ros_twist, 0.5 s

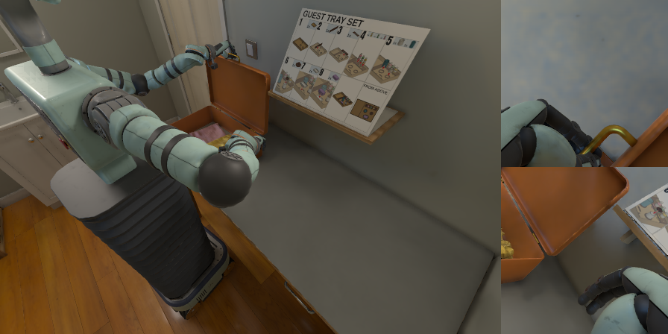R 347 -343 252, 20 6 -98, 95 24 21, 50, tips 12 8 105, 18 71 106, 3 70 106. L 652 25 434, 69 -10 -71, -71 10 -70, 0, tips 13 -36 103, 18 -42 105, 3 -39 103. Base. Camera -128 -755 836, 50 48 -72, 64 -77 -7

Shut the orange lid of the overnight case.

right_twist: {linear: {x: 0.000, y: 0.000, z: 0.000}, angular: {x: 0.00, y: 0.00, z: 0.00}}
right_gripper: {position: 0.050}
right_thumb: {thumb_x: 0.000, thumb_y: 0.000, thumb_z: 0.000}
right_index: {index_x: 0.000, index_y: 0.000, index_z: 0.000}
right_middle: {middle_x: 0.000, middle_y: 0.000, middle_z: 0.000}
left_twist: {linear: {x: -0.105, y: 0.015, z: 0.011}, angular: {x: 0.00, y: 0.02, z: 0.00}}
left_gripper: {position: 0.000}
left_thumb: {thumb_x: 0.000, thumb_y: 0.000, thumb_z: 0.000}
left_index: {index_x: 0.000, index_y: 0.000, index_z: 0.000}
left_middle: {middle_x: 0.000, middle_y: 0.000, middle_z: 0.000}
cmd_vel: {linear: {x: 0.000, y: 0.000}, angular: {z: 0.000}}
